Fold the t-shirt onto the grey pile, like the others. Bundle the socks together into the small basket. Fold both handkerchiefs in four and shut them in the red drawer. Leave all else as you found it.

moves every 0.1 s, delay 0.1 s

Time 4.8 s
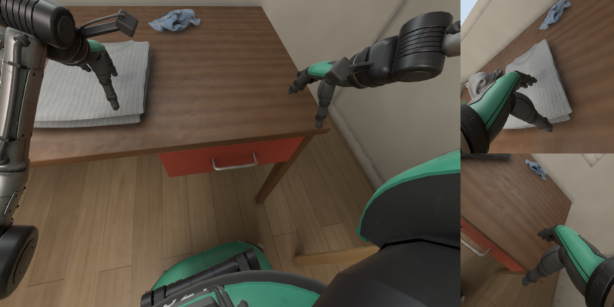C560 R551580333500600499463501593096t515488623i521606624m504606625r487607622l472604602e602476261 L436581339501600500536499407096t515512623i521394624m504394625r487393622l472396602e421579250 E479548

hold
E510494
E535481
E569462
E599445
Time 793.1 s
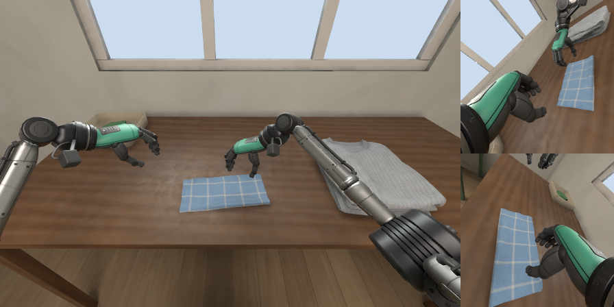C539 R507609362491600498406492533060t515509624i521584625m504584626r488585622l472587609e574576284 L442585351527593525432537437035t515478625i521428625m504428625r488427621l472426609e401587253 E500532

R483511494502484497500 L496494491501492499500
R483512494501483497500 L497494490501492498500
R483512495501483497500 L497494490502492498500
R483513495502484497500 L497494491502492499500
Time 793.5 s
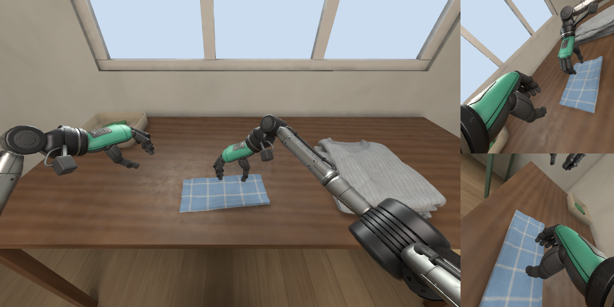C539 R500614359496600498400496508060t515509624i521584625m504584626r488585622l472587609e565573288 L440582347526592531441540430035t515478625i521428625m504428625r488427621l472426609e399589247 E500532

R486511496502487498500 L498495492501493499500
R490508496501490498500 L499496494500495499500
R495503498 L500498497
hold
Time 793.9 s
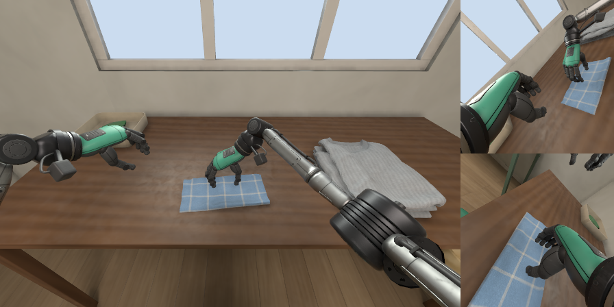C539 R495618358500600500400500490060t515509624i521584625m504584626r488585622l472587609e557570290 L439580344524591534448542426035t515478625i521428625m504428625r488427621l472426609e399591242 E500532

R500500500500500500500 L500500500500500500500
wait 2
R500505501
R500511502
R500514502500501500500
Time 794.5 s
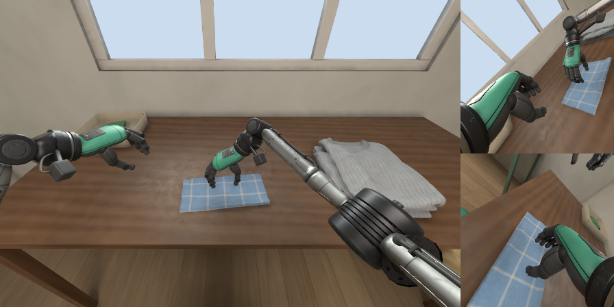C539 R494619358500600500400500490060t515509624i521584625m504584626r488585622l472587609e556570290 L439580344524591534448542425035t515478625i521428625m504428625r488427621l472426609e399591242 E500532

R500513502
R500508501
hold
hold
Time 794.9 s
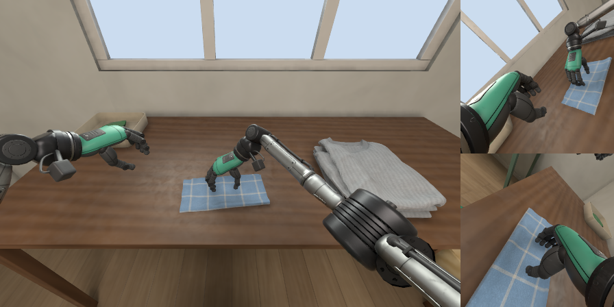C539 R494625359500600500400500491060t515509624i521584625m504584626r488585622l472587609e554570290 L439580344524591534448542425035t515478625i521428625m504428625r488427621l472426609e399591242 E500532

R500500500
R500502500
R500504500
R500505500
R500505500
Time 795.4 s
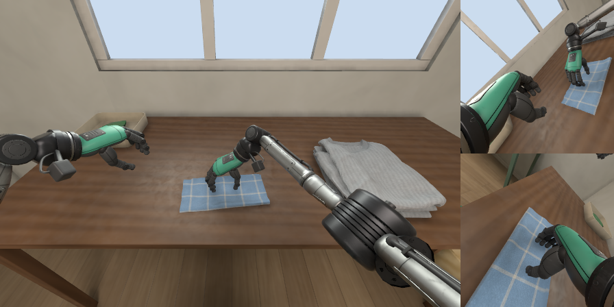C539 R494626359500600500400500491060t515509624i521584625m504584626r488585622l472587609e554570290 L439580344524591534448542425035t515478625i521428625m504428625r488427621l472426609e399591242 E500532

R500505500
R500506500
R501506500
R501499500m500501500
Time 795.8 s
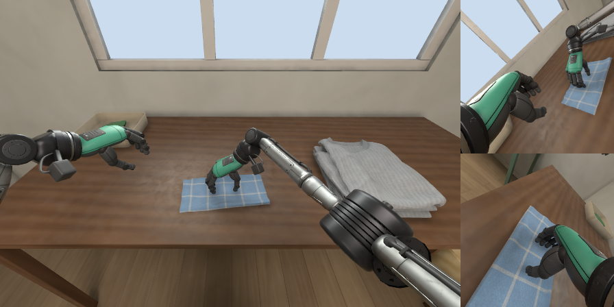C539 R494628359499600500400499491060t515509624i521584625m504583625r488585622l472587609e553570290 L439580344524591534448542425035t515478625i521428625m504428625r488427621l472426609e399591242 E500532

hold
R500500500m500501500
hold
hold
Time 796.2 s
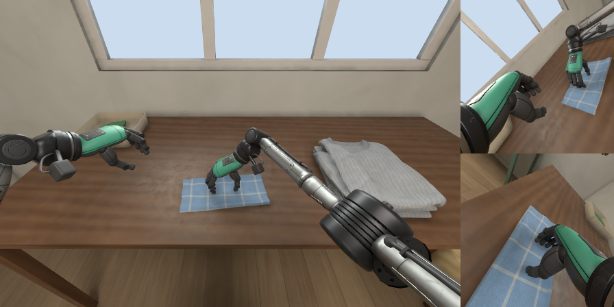C539 R494628359500600500400500491060t515509624i521584625m504584625r488585622l472587609e553571290 L439580344524591534448542425035t515478625i521428625m504428625r488427621l472426609e399591242 E500532

hold
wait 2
R500501500
R500502500
R500503500
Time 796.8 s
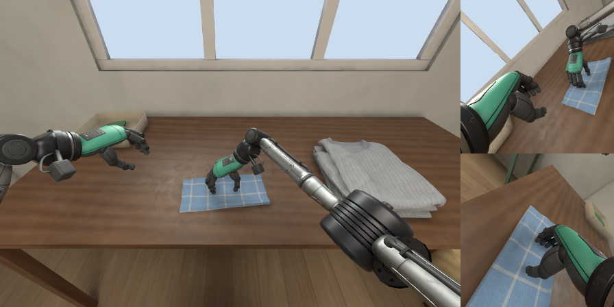C539 R494628359500600500400500491060t515509624i521584625m504584625r488585622l472587609e553571290 L439580344524591534448542425035t515478625i521428625m504428625r488427621l472426609e399591242 E500532

hold
hold
Rt500501500
Rm500501501
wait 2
Rt500504500i500496500m500497500r500496500l500496500
Rt500510500i500490500m500491500r500491500l500491500
Rt500512500i500488500m500488500r500488500l500489500
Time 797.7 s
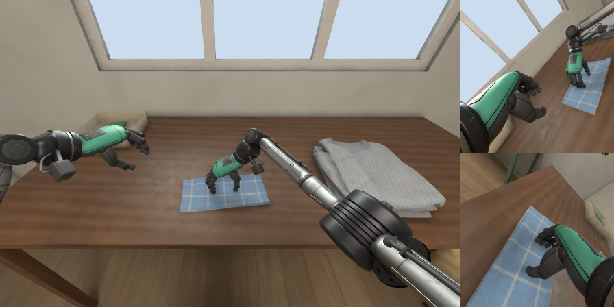C539 R494628359499600500400499491060t515509624i521583625m504584625r488584622l472586609e553570290 L439580344524591534448542425035t515478625i521428625m504428625r488427621l472426609e399591242 E500532

Rt500512500i500488500m500488500r500488500l500489500
Rt500511500i500489500m500488500r500488500l500489500
Rt500510500i500489500m500489500l500489500
Rt500511500i500495500m500495500r500494500l500495500
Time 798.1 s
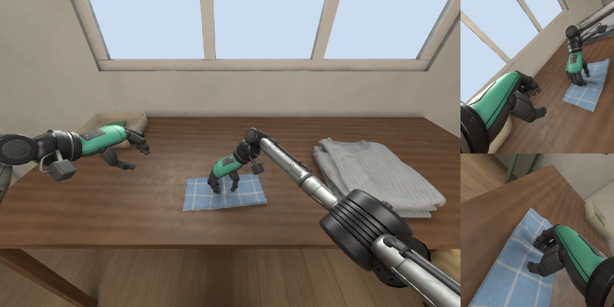C539 R494628359500600500400500491035t515519625i521569625m504570625r488569622l472571610e553570290 L439580344524591534448542425035t515478625i521428625m504428625r488427621l472426609e399591242 E500532

R500503499t500508500r500496500l500496500
R500503499500500500500t501508498i500496499m500498499r500493500l500494500
Rt501513496i500491498m500494499r500493500l500493500
Rt502516495i500489498m500493499
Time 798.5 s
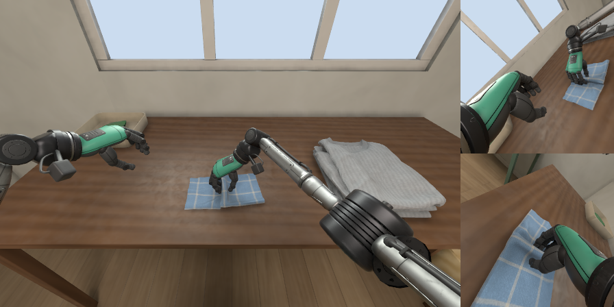C539 R494628359500600500400500491020t515528625i521563625m504564625r487562622l472564610e553571290 L439580344524591534448542425035t515478625i521428625m504428625r488427621l472426609e399591242 E500532

Ri500492498m500495499
Rm500497499r500497500l500497500
R501502500t500503500m500498500l500497500
Rt500500501i500498500r500497500
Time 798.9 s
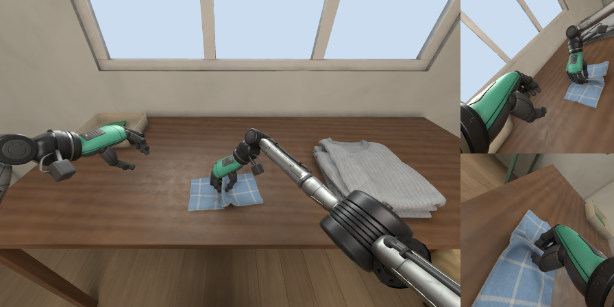C539 R494628359500600500400500491001t516540621i521555624m504557624r488556622l472558610e553571290 L439580344524591534448542425035t515478625i521428625m504428625r488427621l472426609e399591242 E500532

R501503500t500498501i500499500l500498500
Rt499497502i500499501m500499501r500498500l500498500
R501503500t499496502r500498500l500498500
Rl500498500
Ri500499500m500499500r500497499l500497500
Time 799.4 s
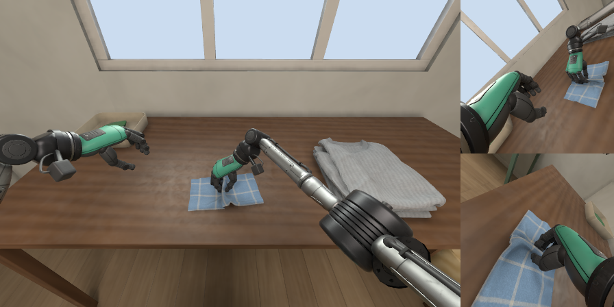C539 R494628359500600500400500491001t516538623i521554625m504555625r487552622l473554610e553571290 L439580344524591534448542426035t515478625i521428625m504428625r488427621l472426609e399591242 E500532

hold
R501503500
Rt499496501r500499500
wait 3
R501499500t500498500m500499500
Rt500503499i500497499m500498500
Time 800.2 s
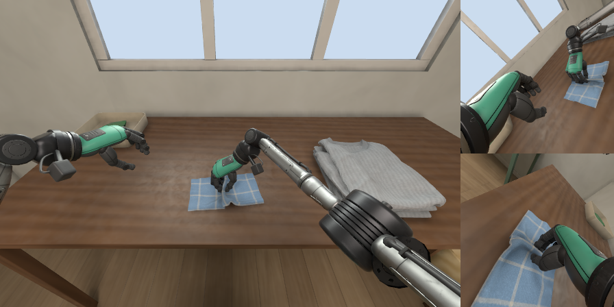C539 R494628359500600500400500491001t515538623i521554625m504555625r487550622l473551610e553571290 L439580344524591534448542425035t515478625i521428625m504428625r488427621l472426609e399591242 E500532

Rt501510497i500494498m500497499
Rt501514495i500493497m500496498
Ri499493498r500499500
Rl500499500
hold
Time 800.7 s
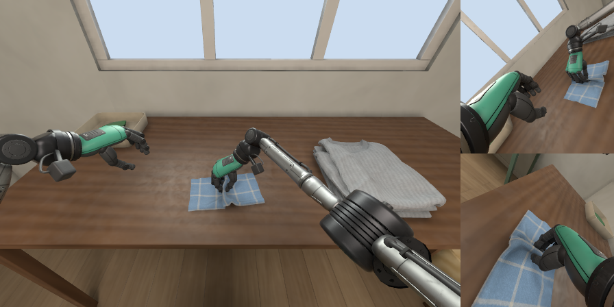C539 R494628359500600500400500491000t515538623i521553625m504553624r487549622l473551610e553571290 L439580344524591534448542425035t515478625i521428625m504428625r488427621l472426609e399591242 E500532

Rt502513496i500492497m500496499r500499500
hold
Rl500499500
Rt501514495i499491497m500495498r500499500
Rl500499500
Rr500499500
Rt502515495i499490496m501495498
hold
R501500500
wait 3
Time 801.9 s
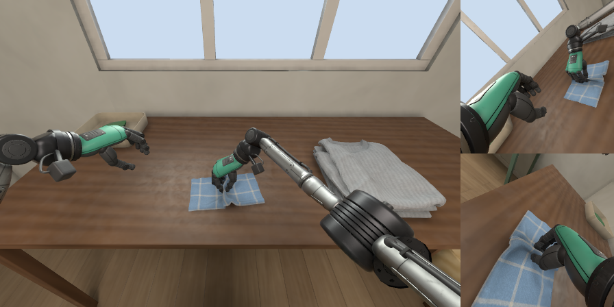C539 R494627359500600500400500491000t515538624i520552625m504553625r487547622l473549610e553571290 L439580344524591534448542425035t515478625i521428625m504428625r488427621l472426609e399591242 E500532

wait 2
R500498500
R500495500
R500491500
R500489499
R500488499
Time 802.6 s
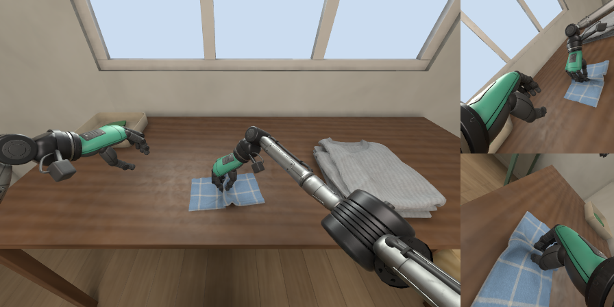C539 R494626359500600500400500491000t515538624i520552625m504553625r487547622l473549610e554570290 L439580344524591534448542425035t515478625i521428625m504428625r488427621l472426609e399591242 E500532

R500488500
R500488500
R499488499
R500488500
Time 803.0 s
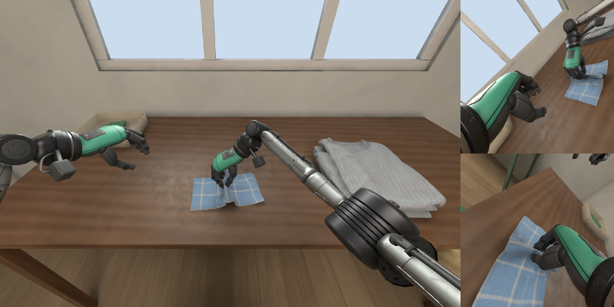C539 R494621359500600500400500491000t515538624i520552625m504553625r487547622l473549610e555570290 L439580344524591534448542425035t515478625i521428625m504428625r488427621l472426609e399591242 E500532

R500489500
R500491500
R500493500
hold
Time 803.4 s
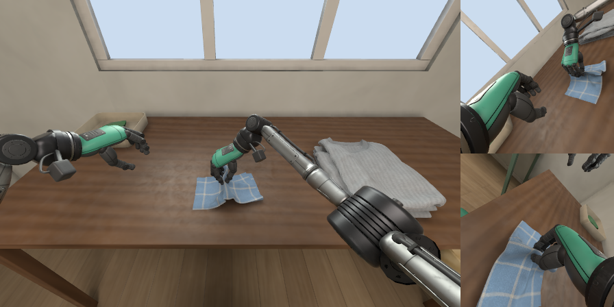C539 R494616359500600500400500491000t515538624i520552625m504553625r487547622l473549610e556569291 L439580344524591534448542425035t515478625i521428625m504428625r488427621l472426609e399591242 E500532

hold
hold
hold
R500495500
R500490499
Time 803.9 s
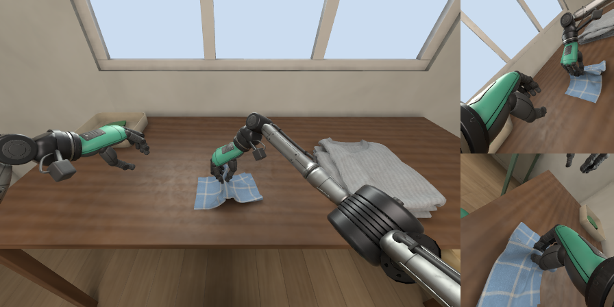C539 R494615359500600500400500491000t515538624i520552625m504553625r487547622l473549610e556569291 L439580344524591534448542425035t515478625i521428625m504428625r488427621l472426609e399591242 E500532

R500485500500500501500
R501482500
R501479499500500501500
R500479499500500501500
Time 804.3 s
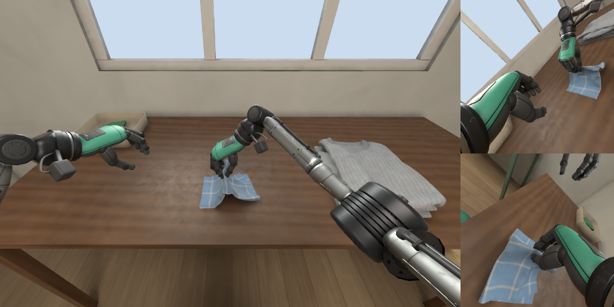C539 R494608359499600500400499491000t515538624i520552625m504553625r487547622l473549610e557567291 L439580344524591534448542425035t515478625i521428625m504428625r488427621l472426609e399591242 E500532

R500479500500500501500
R500480500499500501500
R500480500499501502500
R500480499
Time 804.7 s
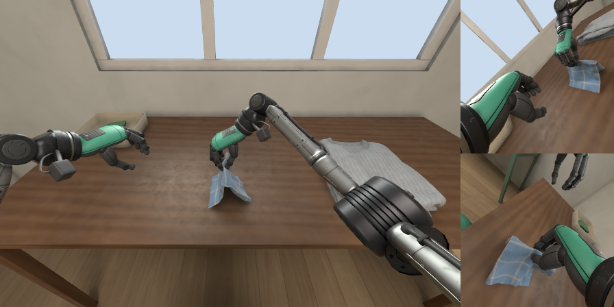C539 R494600359497600500400497491000t515538624i520552625m504553625r487547622l473549610e558565292 L439580344524591534448542425035t515478625i521428625m504428625r488427621l472426609e399591242 E500532

R501479499500500501500
R501479500
R500480500500500501500
R500480500
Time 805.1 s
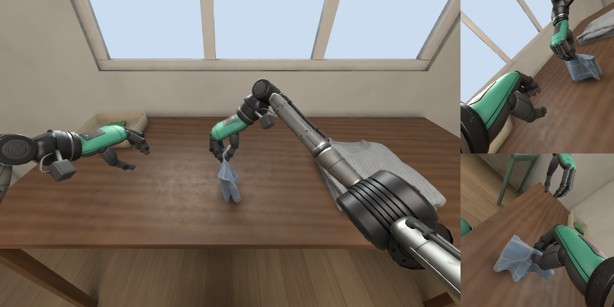C539 R494591359496600499400496492000t515538624i520552625m504553625r487547622l473549610e559563293 L439580344524591534448542425035t515478625i521428625m504428625r488427621l472426609e399591242 E500532

R500479500500500501500
R500480499499500502500
R500484499
R500488500
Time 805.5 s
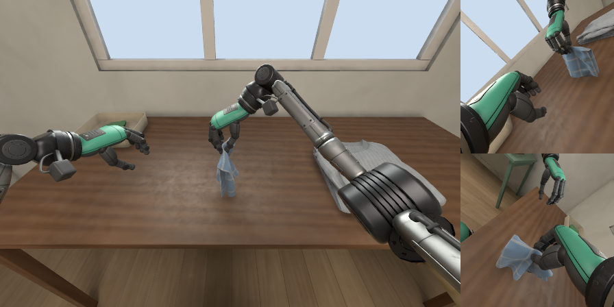C539 R494582359493600499401493492000t515538624i520552625m504553625r487547622l473549610e559560295 L439580344524591534448542425035t515478625i521428625m504428625r488427621l472426609e399591242 E500532

R500494500
hold
hold
hold
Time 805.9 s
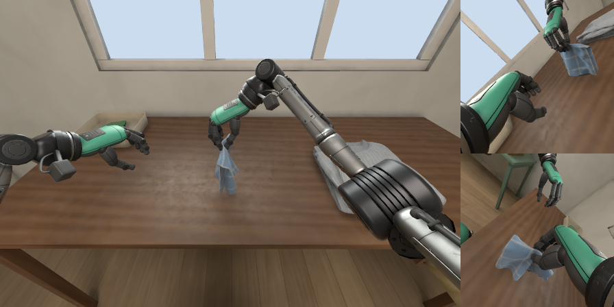C539 R494580359493600499401493492000t515538624i520552625m504553625r487547622l473549610e559558295 L439580344524591534448542425035t515478625i521428625m504428625r488427621l472426609e399591242 E500532

hold
hold
hold
hold
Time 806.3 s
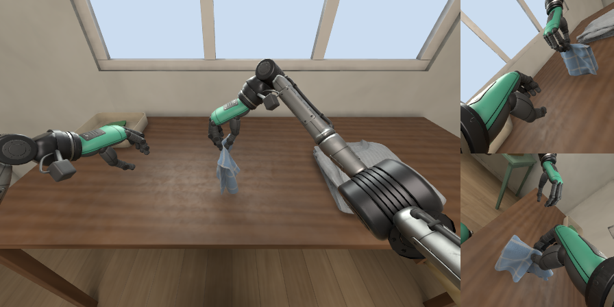C539 R494580359493600499401493492000t515538624i520552625m504553625r487547622l473549610e558558295 L439580344524591534448542425035t515478625i521428625m504428625r488427621l472426609e399591242 E500532

hold
hold
hold
hold
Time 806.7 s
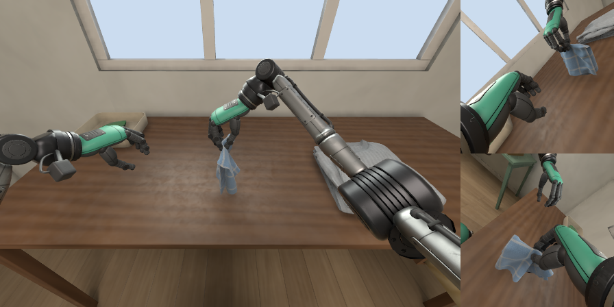C539 R494580359493600499401493492000t515538624i520552625m504553625r487547622l473549610e558558295 L439580344524591534448542425035t515478625i521428625m504428625r488427621l472426609e399591242 E500532

hold
hold
hold
hold
hold
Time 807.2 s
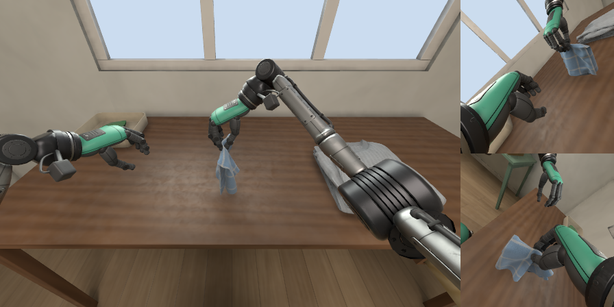C539 R494580359493600499401493492000t515538624i520552625m504553625r487547622l473549610e558558295 L439580344524591534448542425035t515478625i521428625m504428625r488427621l472426609e399591242 E500532

hold
R506496499501503500500 L499497499500499500500
R512492499501506500500e517503498 L498494499
R519489498500509500500 L498490498501498500500
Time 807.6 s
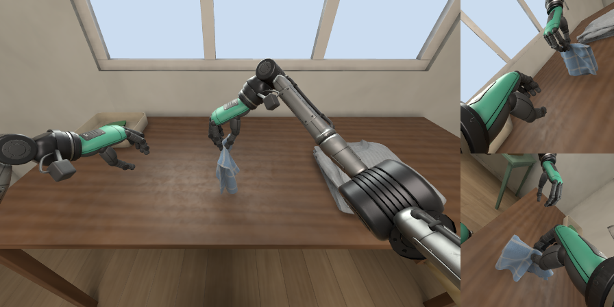C539 R495580358493600499400493494000t515538624i520552625m504553625r487547622l473549610e560559295 L439580344524591534449542425035t515478625i521428625m504428625r488427621l472426609e399591242 E500532

R524486497500511500500 L497488498502497499500
R526486496500512501500m500494498 L496488497502497499500
R525486496500513500500 L496488497501497499500
R525488496500513500500t502516494 L496489497501497499500
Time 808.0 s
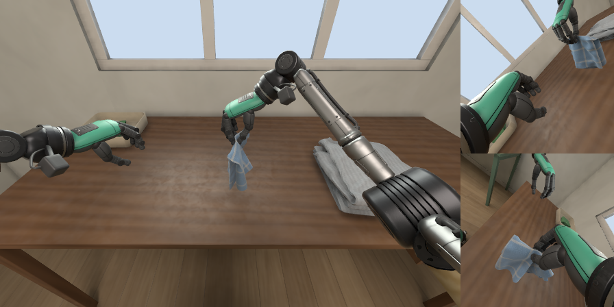C539 R505574358493600501401493509000t515538624i520552625m504552625r487547622l473549610e570561292 L437575343524590537452544424035t515478625i521428625m504428625r488427621l472426609e398590241 E500532

R526488496500513500500 L496489497501497500500
R527491496500512500500 L496490497501497500500
R527491496500512500500 L496490497501497499500
R526493495499513500500 L496491497501497499500
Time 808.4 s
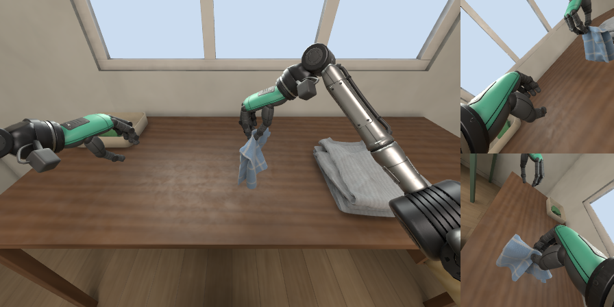C539 R516569356493600503404493528000t515538624i520552625m503552626r487547622l473549610e580563289 L436570342522589540456545423035t515478625i521428625m504428625r488427621l472426609e397590241 E500532

R526494495500513500500 L496491497501497499500
R526496495500513500500 L496492496501496499500
R527496494500513500500 L496492496502496500500
R527497493500513500500 L496492496502497500500
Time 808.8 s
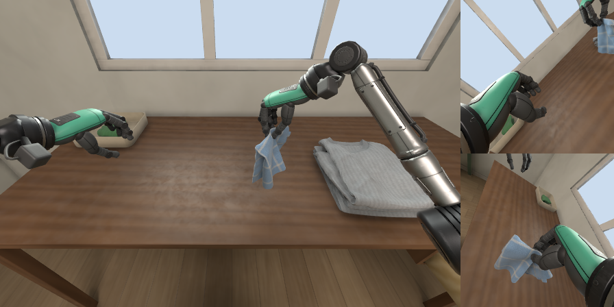C539 R527567354494600504412492546000t515538624i520552625m503552626r487547622l473549610e589565284 L434567341522588542460547421035t515478625i521428625m504428625r488427621l472426609e397589240 E500532

R527497494500514500500 L496493496501497499500
R527497494499514500500 L496493496501497499500
R527497493499513499500 L496494495502497499500
R528498492500513499500 L496494495502497500500
